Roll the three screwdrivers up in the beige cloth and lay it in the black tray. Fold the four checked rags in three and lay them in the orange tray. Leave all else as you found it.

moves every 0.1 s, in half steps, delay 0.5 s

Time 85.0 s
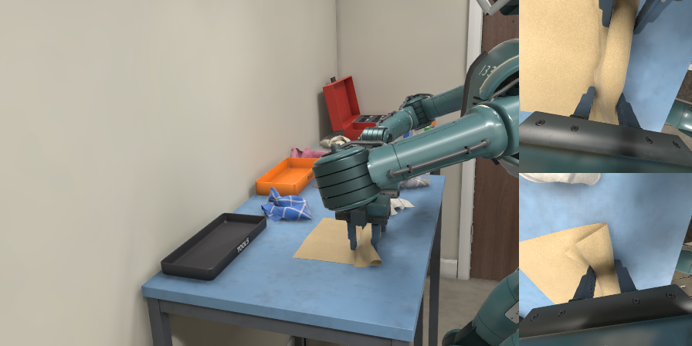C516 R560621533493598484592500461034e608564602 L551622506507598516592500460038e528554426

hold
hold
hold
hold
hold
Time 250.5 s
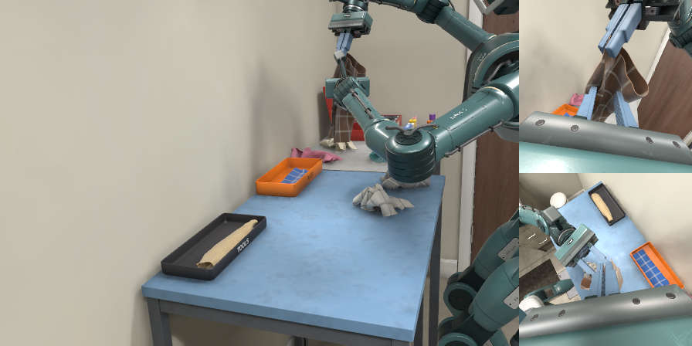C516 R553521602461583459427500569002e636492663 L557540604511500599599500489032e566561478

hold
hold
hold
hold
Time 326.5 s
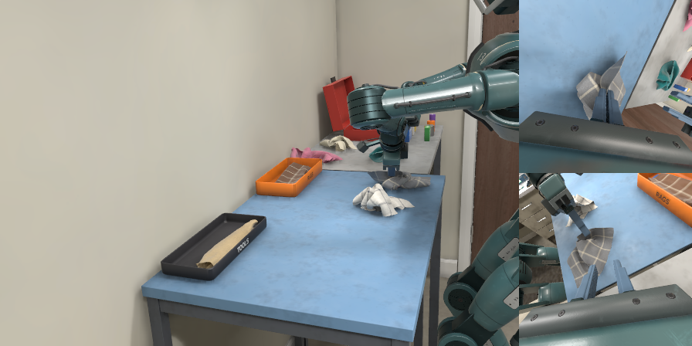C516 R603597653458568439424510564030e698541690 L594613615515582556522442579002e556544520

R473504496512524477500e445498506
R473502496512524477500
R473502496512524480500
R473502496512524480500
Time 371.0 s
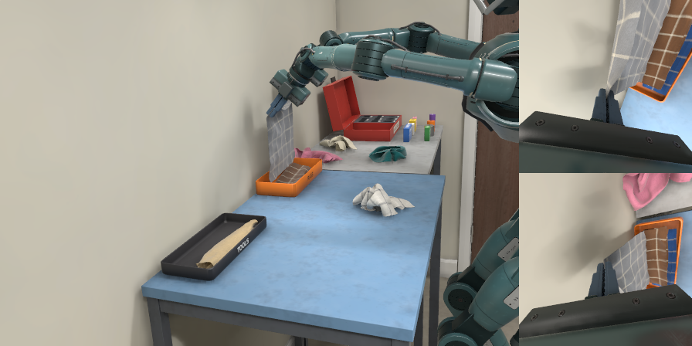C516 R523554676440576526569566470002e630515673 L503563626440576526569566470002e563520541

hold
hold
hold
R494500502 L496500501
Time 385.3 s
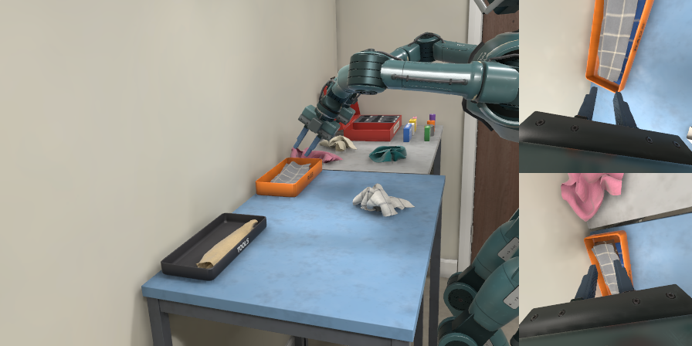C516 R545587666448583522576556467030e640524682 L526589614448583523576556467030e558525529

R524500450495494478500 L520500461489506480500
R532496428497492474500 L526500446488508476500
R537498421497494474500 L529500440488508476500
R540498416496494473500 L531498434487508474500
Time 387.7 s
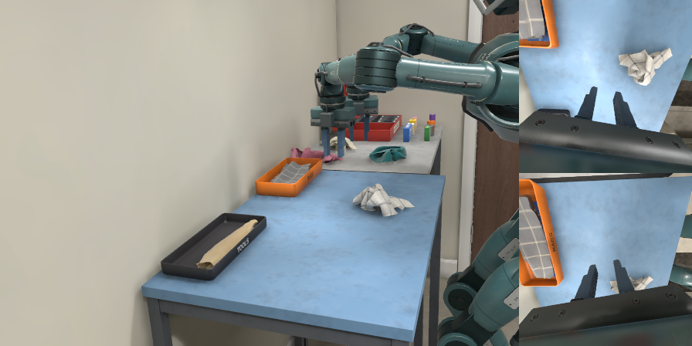C516 R568584618498600506598503482030e622516665 L545586577500600500584500445030e557522503

R503516482487476519500
R503516482488474520500
R505516481488474520500
R506516482487474519500
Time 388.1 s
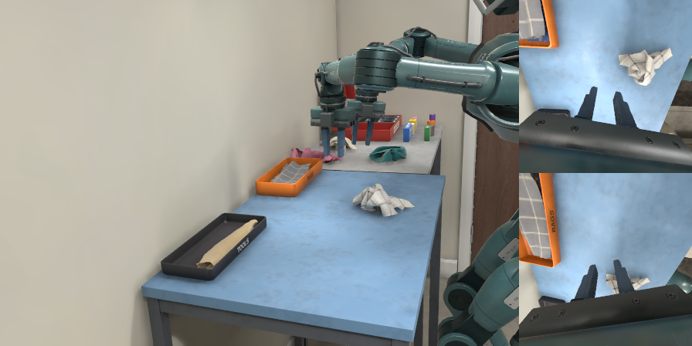C516 R568587615483598495599517500030e627519671 L545586577500600500584500445030e557522503

R506518482487476519500
R505518481488476517500
R506518479488474517500e521522516
R508516481488474520500e524522517
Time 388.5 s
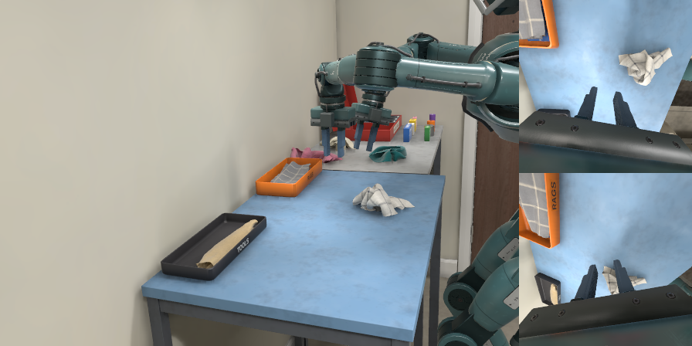C516 R569590611471594483593532516030e632524677 L545586577500600500584500445030e557522503

R508514481488476520500
R509514480487476519500
R508516481487474519500
R508514481487474519500
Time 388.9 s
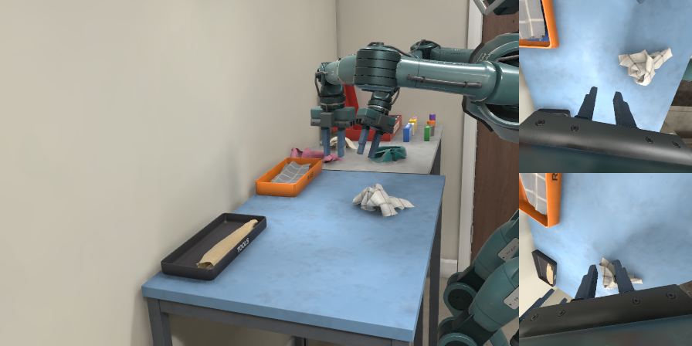C516 R570594607464588468584546529030e637530681 L545586577500600500584500445030e557522503

R509514482487474519500
R509512482487474519500
R507512484487474519500
R507510484488474520500
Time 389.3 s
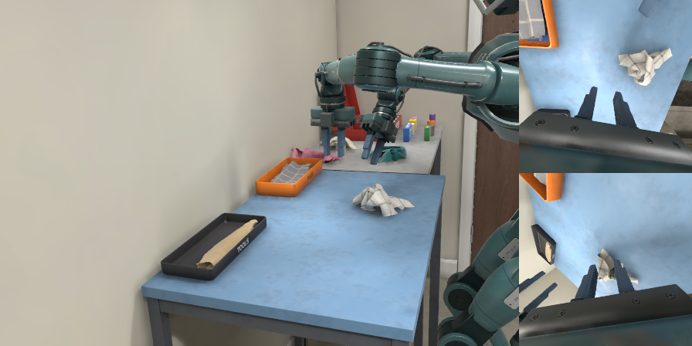C516 R572597603459578454570560539030e641535684 L545586577500600500584500445030e557522503

R507508484488474520500
R507506487488474520500
R506504488488474520500
R506502488488474520500
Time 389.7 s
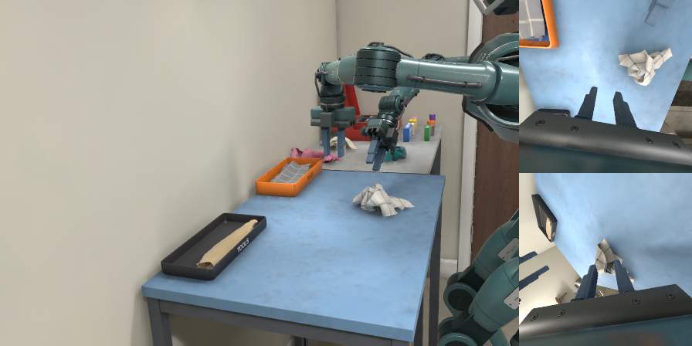C516 R574600599459567439552573545030e645542686 L545586577500600500584500445030e557522503

R505502491487476519500
R503500495492484512500
hold
hold
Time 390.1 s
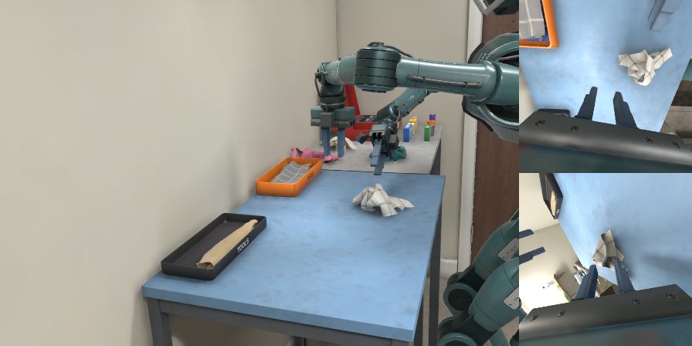C516 R575602596463556426532582546030e649550686 L545586577500600500584500445030e557522503

hold
R493510488495506491500
R483520475491512479497
R476526468490514472500
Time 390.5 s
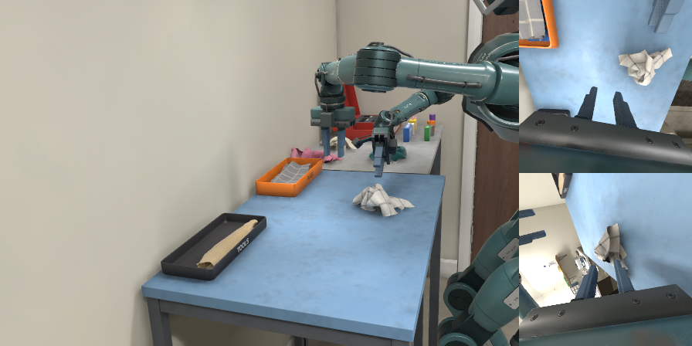C516 R576602595468547418517588544030e652561685 L545586577500600500584500445030e557522503

R477524465491514474500
R481522464495510484500
R485520466497504493497
R488518469
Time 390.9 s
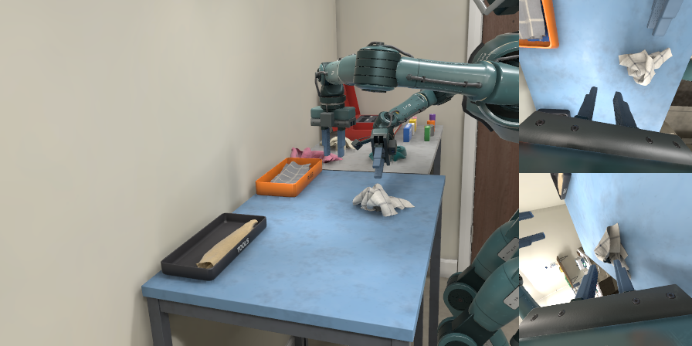C516 R575604593468547418522588541030e651561684 L545586577500600500584500445030e557522503

R489518470
R491514476
R493510482
R497506490
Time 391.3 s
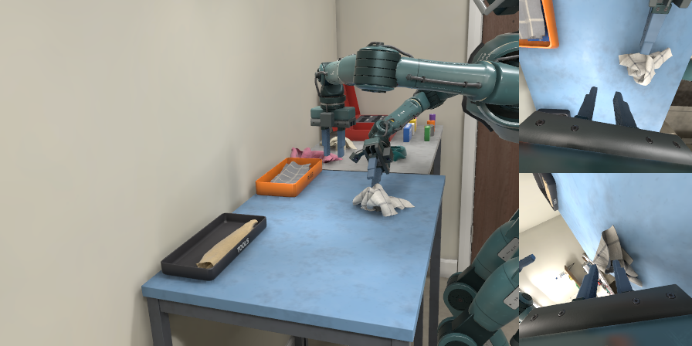C516 R570609586469547417539586534024e643563679 L545586577500600500584500445030e557522503

R499502496502500499497
R500500500
R500500500500500500500
hold
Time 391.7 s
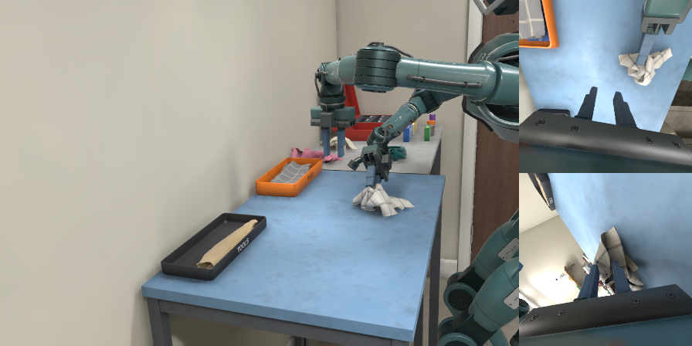C516 R568612580469546417540586533024e638566675 L545586577500600500584500445030e557522503

hold
R500502500500500500490
R500504500500500500490
R502504499500500500488
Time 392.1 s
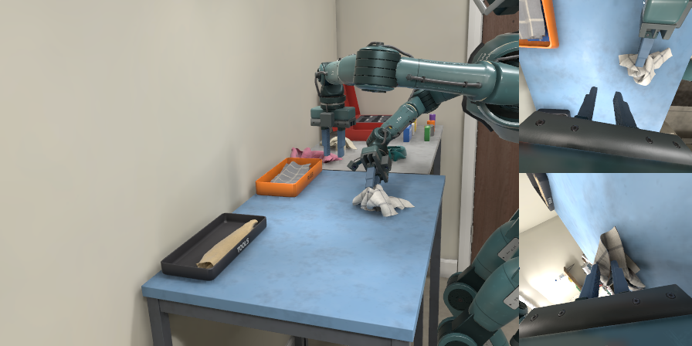C516 R568612579469547417540585534021e637566674 L545586577500600500584500445030e557522503

hold
hold
hold
hold
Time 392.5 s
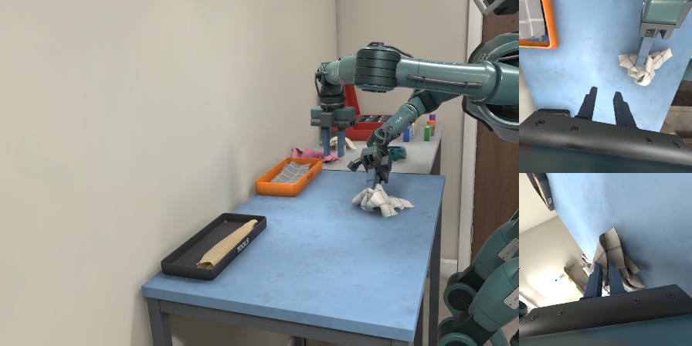C516 R568613579469547417540585534011e637566674 L545586577500600500584500445030e557522503

hold
R499480508513504500500 L497492493511496494500
R500460518528510500500 L491484486523494487500
R499444527534512501500 L487478477530494483500
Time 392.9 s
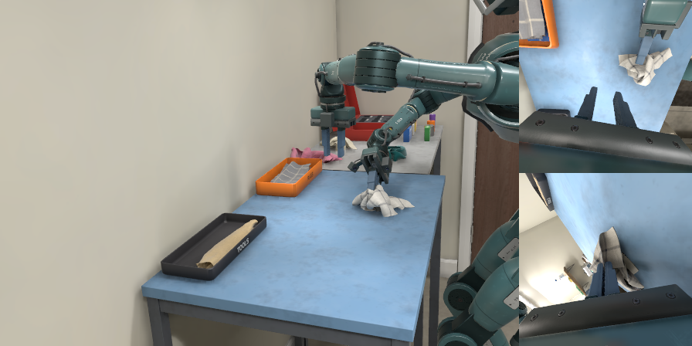C516 R568613579469547417540585533002e637567674 L545586577500600500584500445030e557522503

R503440529533512499500e468334492 L485474476530494483500
R504434533533512499500e492374494 L488472479530494483500
R502434532533514499500e507416497 L490474482530494483500
R498436530527518496500 L493476488527494483500
R497440528522520492500 L495480494524494485500
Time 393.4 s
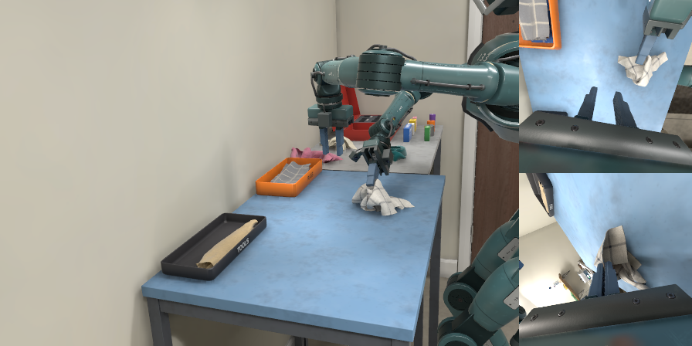C516 R568607581465556425541581542002e633554676 L544584575506599511585500448030e557524498

R497442528517524486500 L496482498524496488500
R497444525513528484500 L497484500522496490500e511508473
R496446524512528483500 L497482500522496490500
R495448525510528484500 L497482500521496491500
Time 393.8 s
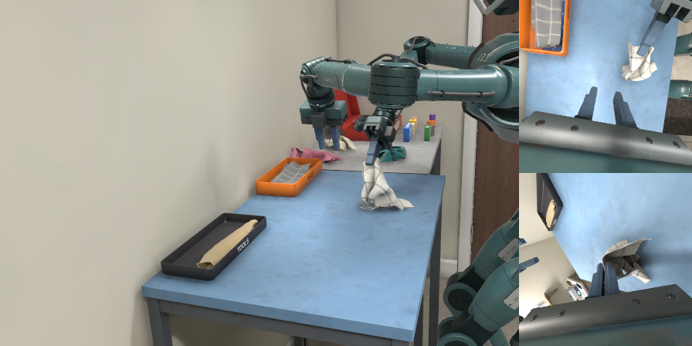C516 R569593587459572444546570555002e630526675 L541578571517593533588501452030e560528484

R493448526510528484500 L497486500521498491500
R492448525512528483500 L497484500522498490500
R492452525512528483500e500452472 L498484501521496488500
R491452528513530484500e502454470 L498486501521496488500
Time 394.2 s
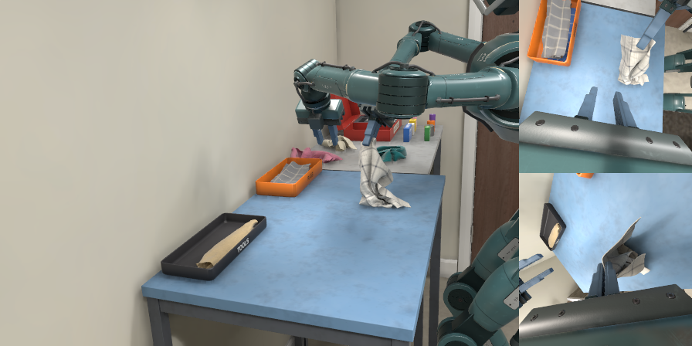C516 R568581593458581460562558552002e632514674 L540574571524584549589501455030e562531478

R490454529513530484500 L500486503521496491500
R490454526510530484500 L500488503521496491500
R490454526507530484500 L502486506521496491500
R490456529505530483500 L503488507521496491500
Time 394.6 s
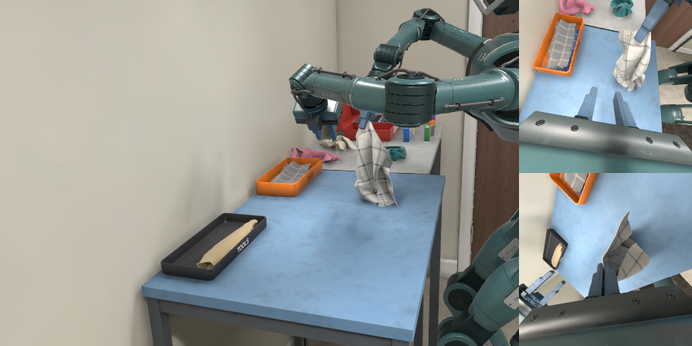C516 R567570598462589475579546542002e633505670 L540570571529573562590501457030e564534474

R486456530501530486500 L506488513522494492500
R484454531500530484500 L511490520522494492500
R481454531500530484500 L514488527522494492500
R480456532499532486500 L516490529521494494500
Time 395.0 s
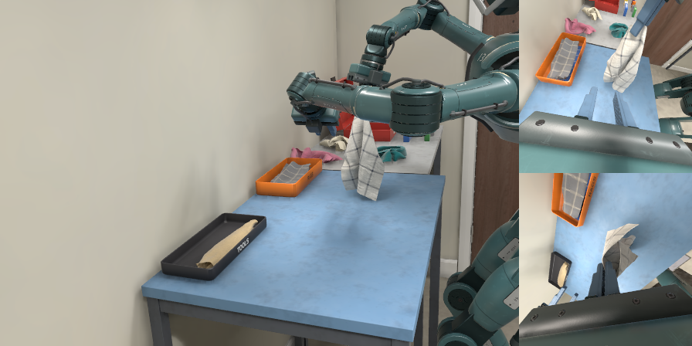C516 R565560604469594490591533526002e633496664 L539568571532560574592500460030e566538470

R480460532499532486500 L517490530521494494500
R480460532500532484500 L518490532522494492500
R481464528500530484500 L517490530522494492500
R483468524500532484500 L514492527522494492500e505538503
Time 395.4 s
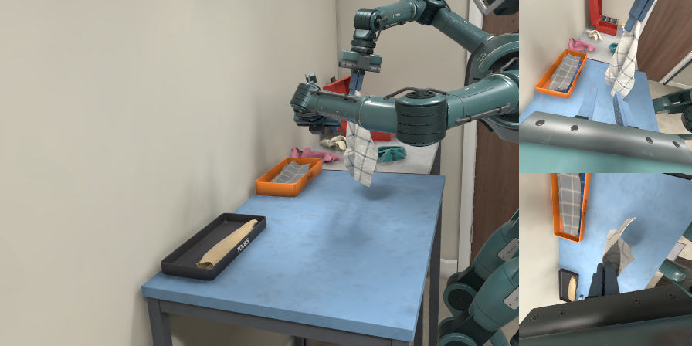C516 R562550611479598497598522505002e632493660 L541565575531546583593501464030e568542468

R488476520501532486500e482490465 L512492524522494492500e508546504
R491482515500528487500e486492467 L508492516519494492500e510544502
R495488507499518493500 L505494509512496496500
L503498503504498499500
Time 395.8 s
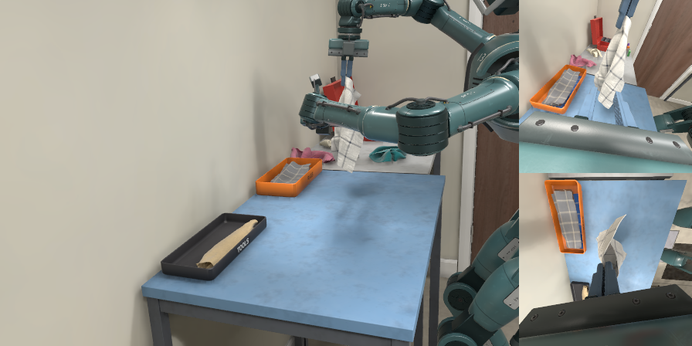C516 R558541618489599499598510482002e630491655 L545563581529530591595501469030e569546468

hold
R501500502500500500500
hold
R500500500
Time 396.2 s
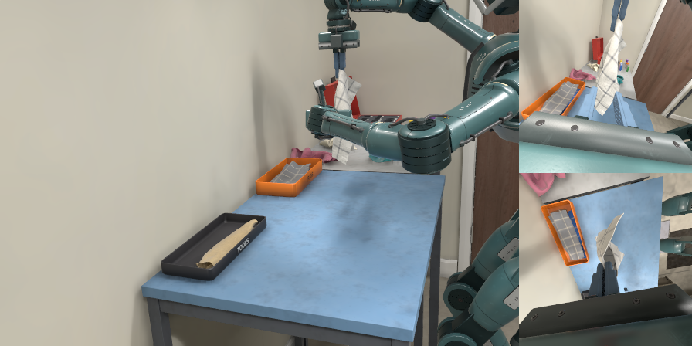C516 R556536621499600500592501462002e626490649 L547561585526515595596500473030e570555468

hold
hold
hold
hold
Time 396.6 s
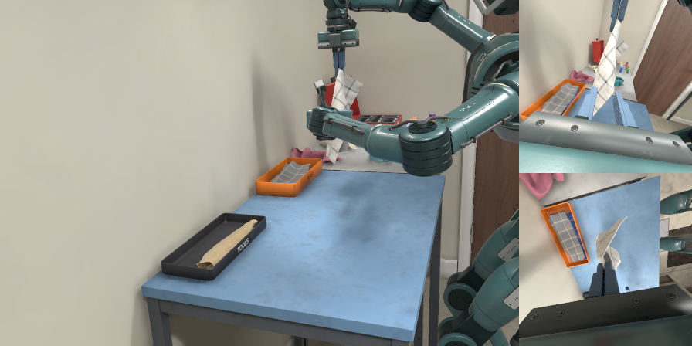C516 R556536621500600500592500460002e625490648 L547561586526514596597500474030e570556468

hold
hold
hold
hold
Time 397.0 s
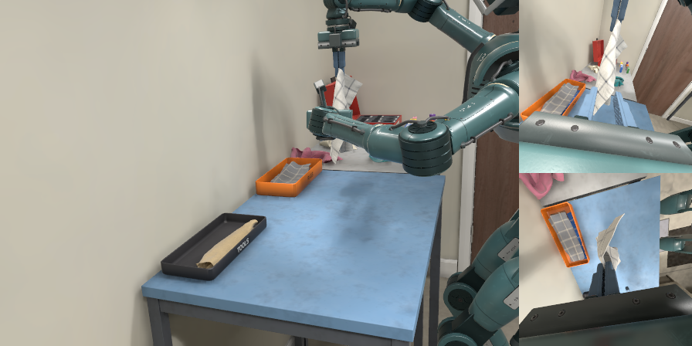C516 R556536621500600500592500460002e625490648 L547561586526514596597500474030e570556468

hold
hold
hold
hold
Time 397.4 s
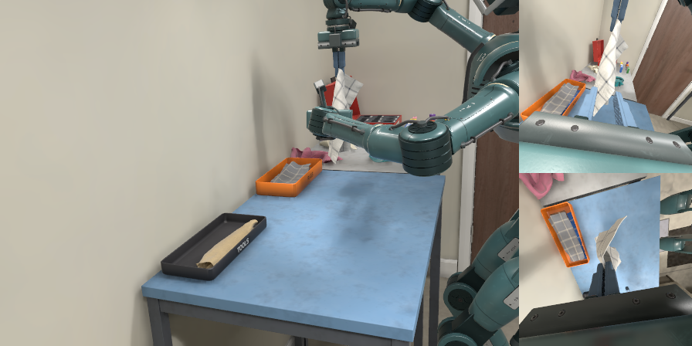C516 R556536621500600500592500460002e625490648 L547561586526514596597500474030e570556468

hold
hold
hold
hold
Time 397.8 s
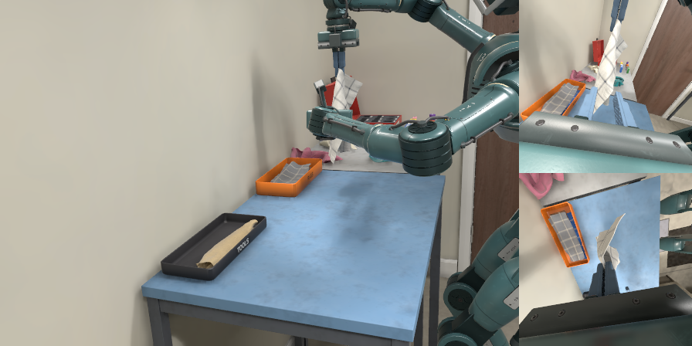C516 R556536621500600500592500460002e625490648 L547561586526514596597500474030e570556468

hold
hold
hold
hold
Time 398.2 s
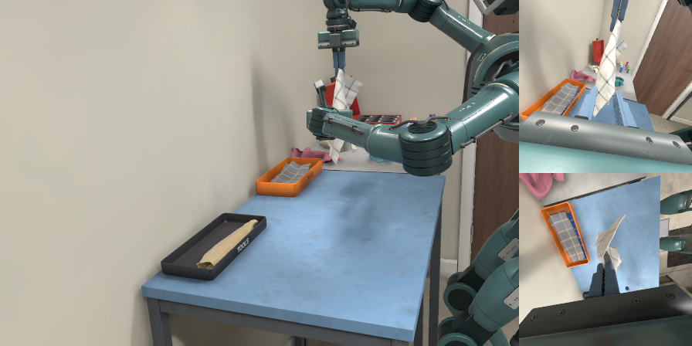C516 R556536621500600500592500460002e625490648 L547561586526514596597500474030e570556468

hold
hold
hold
hold
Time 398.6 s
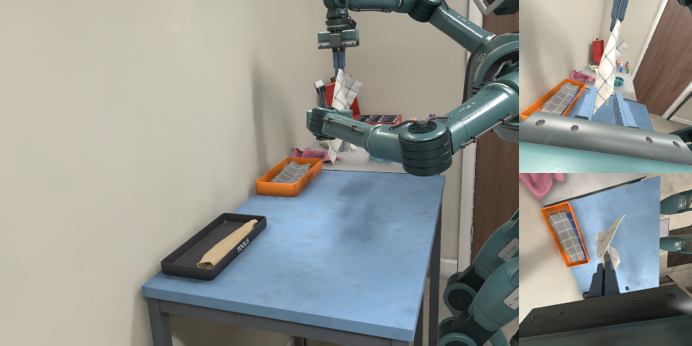C516 R556536621500600500592500460002e625490648 L547561586526514596597500474030e570556468

hold
hold
hold
hold
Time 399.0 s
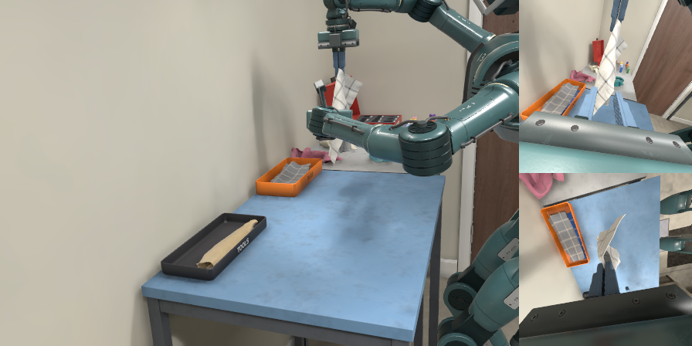C516 R556536621500600500592500460002e625490648 L547561586526514596597500474030e570556468

hold
hold
hold
hold
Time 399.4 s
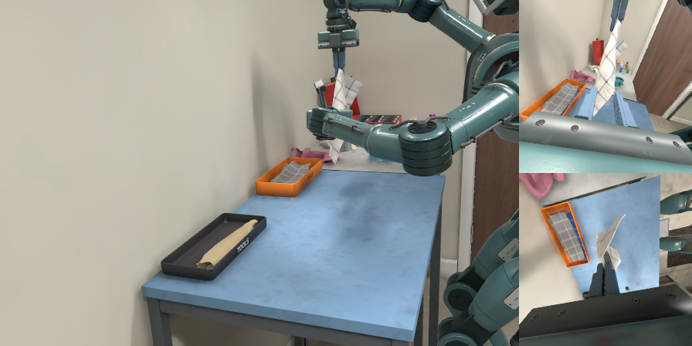C516 R556536621500600500592500460002e625490648 L547561586526514596597500474030e570556468

hold
hold
hold
hold
R500500500500484500500 L497498500498502501500
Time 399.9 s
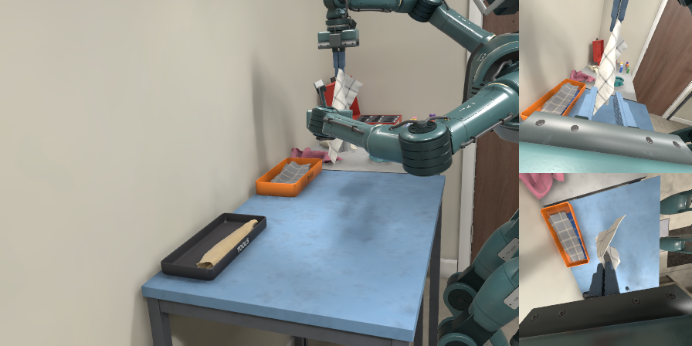C516 R556536621500600500592500460002e625490648 L547561586526514596597500474030e570556468

R501500502499468498500 L497496500496504501500e495498507
R501502502499462498500 L497494500494504502500e495502509
R501502502500462500500 L497492497494506502500
R503502500500460500500 L496492495494506502500
R503500500499460498500 L495492497494504502500
R503500500499460498500 L496492498494504502500
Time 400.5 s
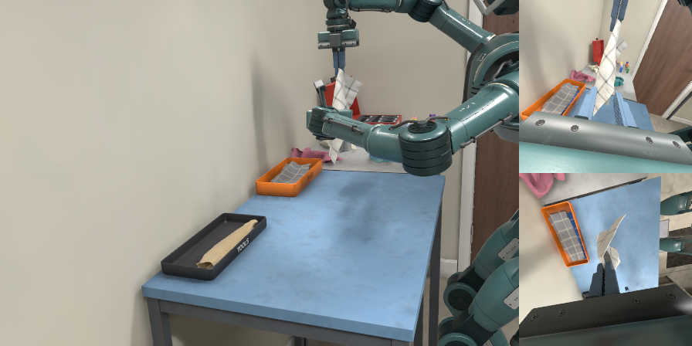C516 R556536621500600500594500465002e625490648 L547561586526515595596500473030e570556468

R503500500500460500500 L496490498494504502500
R503502500500460500500 L495490497494504502500
R503502503500460500500 L495490497494506502500
R503502503498460501500 L493490498494506502500
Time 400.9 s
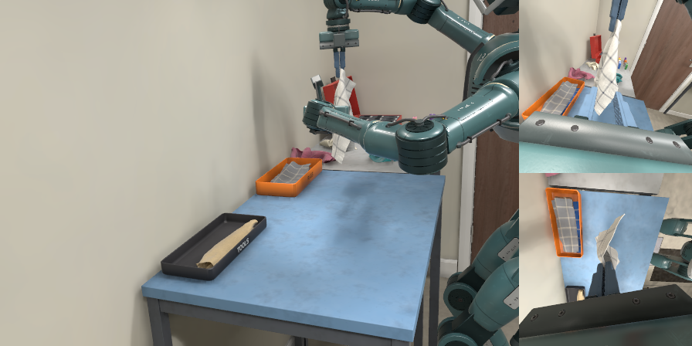C516 R556536622500600500600500493002e625491649 L546559585530519593595501470030e569555470

R503500500497462500500 L493490498494504502500
R503500500499462498500 L495490497494504502500
R503500500500460500500 L495490497494506502500
R503502500500460500500 L495490497494506502500
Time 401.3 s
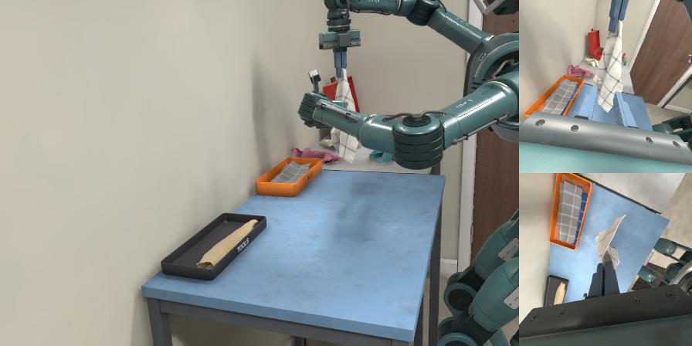C516 R557536622500600500598500522002e625493651 L545557584532524592594501467030e568553471

R504502502500460500500 L494490499494504502500
R504502502500460500500 L494490499494504502500
R503500500500462500500 L493490498494504502500
R501500502499462498500 L495488497494506502500
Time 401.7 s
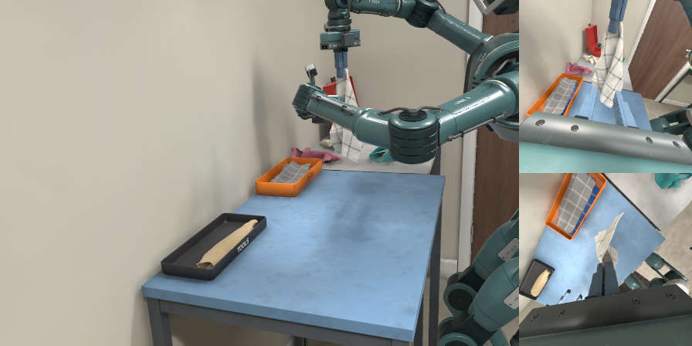C516 R557536622500600500587500549002e624494652 L544555584535528589593501463030e566551473

R501502502499460498500 L496488498494506502500
R501502502498460501500 L494488499494504502500
R503500500498460501500 L494490499494504502500
R504500502500460500500 L496490498494504502500
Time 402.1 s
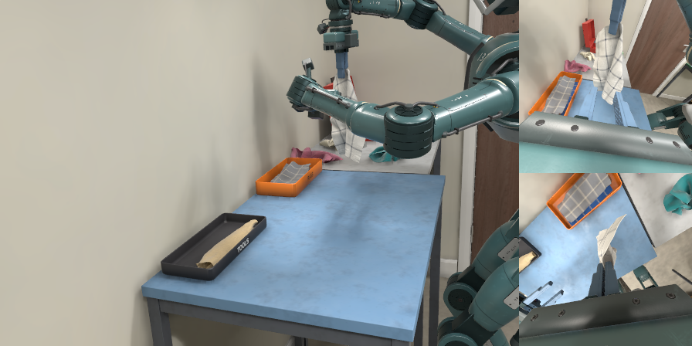C516 R558537622500600500569500573002e625496654 L543553584538533586591501460030e564549476

R503502500500464500500 L497492500494504502500
R503502500500478500500
L498498501498502501500
R500500500 L500500500
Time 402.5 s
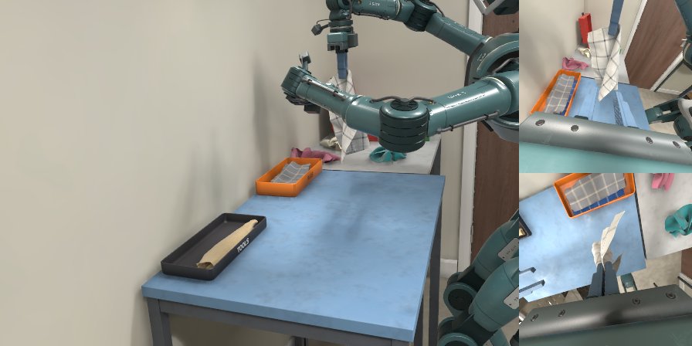C516 R558537623500600500545500589002e624497655 L541551583541537583590500456030e563546478

hold
hold
R500500500499482498500 L499496498498502501500
R500500500499466498500 L497492500497504503500
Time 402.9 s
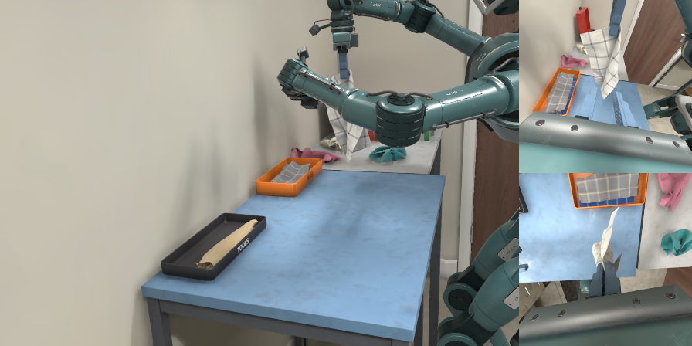C516 R559537623500600500522500597002e624498656 L541549583542541581589500454030e562544480

R501500502500460500500e501500502 L497490503497504503500
R503500500500460500500 L498490504496506501500
R503500500500460500500 L498490504494506502500
R503502500499460498500 L497490505495506504500
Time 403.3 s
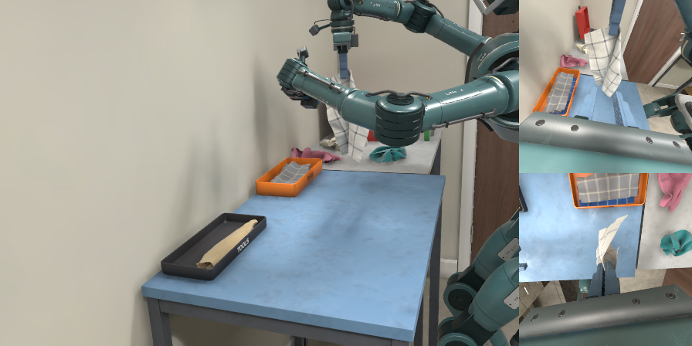C516 R559537623500600500522500598002e624498656 L541549583543542580588500453030e561544481

R504500502497462500500 L498490507495506504500
R504500502498462501500 L498490507495504504500
R504502502500460500500 L501490507495504504500
R503502500500460500500 L501490507495506504500
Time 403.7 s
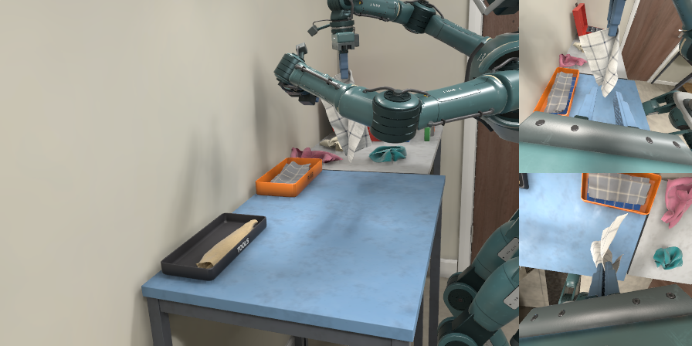C516 R559537623500600500495500600002e624499656 L540547583545544578587500450030e560542483

R503502500499460498500 L499490508495506504500
R503500500499460498500 L498488510495506504500
R501500502500460500500 L499490508495506504500
R503500503500462500500 L499490508495506504500
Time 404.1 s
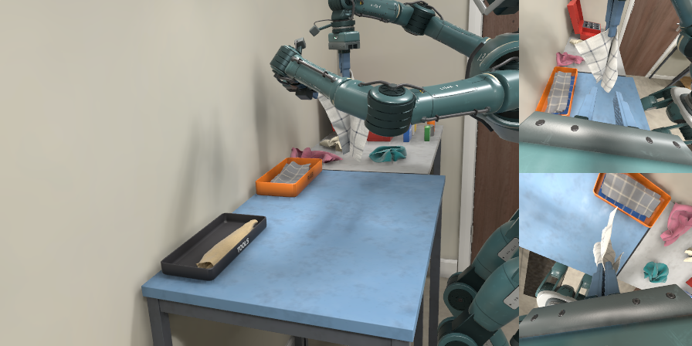C516 R560537623500600500467500594002e624500658 L540545585547548574585501447030e559540487

R504502502500460500500 L500490510495506504500
R503502500497460500500 L500490510497504503500
R503502500497462500500 L499492508497504503500
R503500500500462500500 L501492507494506502500
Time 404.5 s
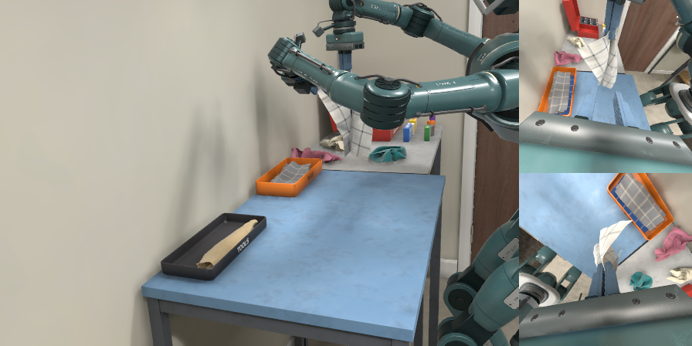C516 R561538623501600500441501581002e624502659 L539543586548552570582501443030e557537492

R503500500500460500500e503498500 L501492507494506502500
R501500502500460500500 L502492509495506504500
R501500502500460500500 L501494507495506504500
R503500500500460500500e506490501 L501494507495506504500
